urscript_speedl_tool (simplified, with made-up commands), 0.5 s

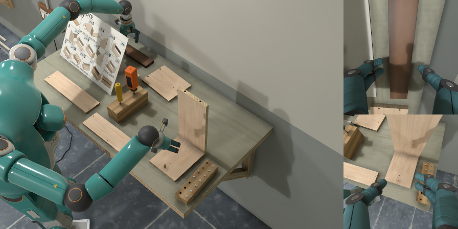R -64 1390 1055, 21 85 49, 92 1 -40, 60, tips 0 -39 146, 12 38 147, -12 38 147. L -263 1549 1825, 1 100 0, 69 -1 72, 74, tips 0 46 145, 12 -45 147, -12 -45 147. Base. Camera 1605, -2 76 65, 100 3 0

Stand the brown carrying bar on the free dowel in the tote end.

right: speedl(in_tool([0.000, 0.000, 0.000, 0.00, 0.00, 0.00]), a=5)
right: rq_move(133)
right: set_thumb([0.000, 0.000, 0.000])
right: set_index([0.000, 0.000, 0.000])
right: set_middle([0.000, 0.000, 0.000])
left: speedl(in_tool([0.007, -0.002, 0.063, 0.00, 0.01, -0.02]), a=5)
left: rq_move(105)
left: set_thumb([0.000, 0.000, 0.000])
left: set_index([0.000, 0.000, 0.000])
left: set_middle([0.000, 0.000, 0.000])
set_base([0.000, 0.000, 0.000])
